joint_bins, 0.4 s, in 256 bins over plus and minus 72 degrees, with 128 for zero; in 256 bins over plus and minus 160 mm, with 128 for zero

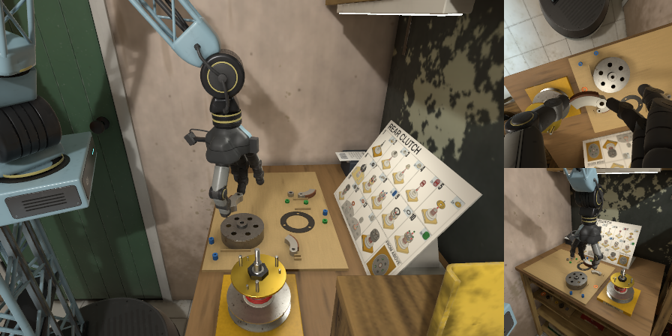R joints 53 20 25 125 -13 37 -66, 496 -261 193, 1 0 -100, 68 74 1, 65, tips 0 -46 176, 30 95 176, 0 43 178, -30 98 175. Torso joints 530. Camera 329 -831 570, 31 83 -46, 93 -37 -4

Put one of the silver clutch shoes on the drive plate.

145 132 129 119 128 134 92 84 128 128 128 128 128 128 128 128 128 128 128 128 128
